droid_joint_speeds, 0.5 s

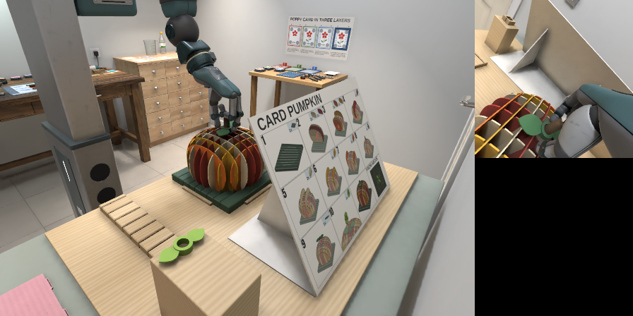R joints 88 60 114 -33 -2, 90 -506 1008, -2 -4 -100, 6 -100 3, 22, tips 15 21 125, 15 72 125, 6 43 73. Torso joints 941. Base. Camera -351 -936 1246, 66 58 -47, 67 -74 1

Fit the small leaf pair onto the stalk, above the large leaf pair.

[0.03, -0.24, 0.00, 0.26, 0.02, 0.77, 0.000, 0.000, 0.000, 0.000, 0.000, 0.000, -0.001, -0.001, 0.003, 0.000, 0.000, 0.000, 0.000]
